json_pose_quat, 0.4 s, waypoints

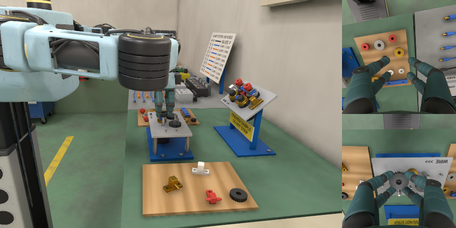R 405 -41 138, 0 1 -100, 0 100 1, 20, tips 20 -18 130, 19 18 130, -19 15 130, -19 -15 130. L 406 313 137, 0 0 -100, 16 99 0, 36, tips 19 26 131, 19 -26 131, -19 -26 131, -19 26 131. Base. Camera 308 -759 392, 16 93 -34, 99 -16 3
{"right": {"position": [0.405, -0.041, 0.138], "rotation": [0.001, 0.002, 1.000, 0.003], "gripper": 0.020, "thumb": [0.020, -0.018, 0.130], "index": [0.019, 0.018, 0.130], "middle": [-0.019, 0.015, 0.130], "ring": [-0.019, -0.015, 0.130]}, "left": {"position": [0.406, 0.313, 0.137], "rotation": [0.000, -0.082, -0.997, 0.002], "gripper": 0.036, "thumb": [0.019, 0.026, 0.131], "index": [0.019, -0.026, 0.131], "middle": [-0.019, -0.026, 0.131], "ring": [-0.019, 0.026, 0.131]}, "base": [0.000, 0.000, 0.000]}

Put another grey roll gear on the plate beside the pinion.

{"right": {"position": [0.406, -0.040, 0.134], "rotation": [0.001, 0.002, 1.000, 0.004], "gripper": 0.005, "thumb": [0.019, -0.008, 0.127], "index": [0.020, 0.002, 0.124], "middle": [-0.018, 0.002, 0.126], "ring": [-0.018, -0.004, 0.126]}, "left": {"thumb": [0.019, 0.025, 0.131]}}
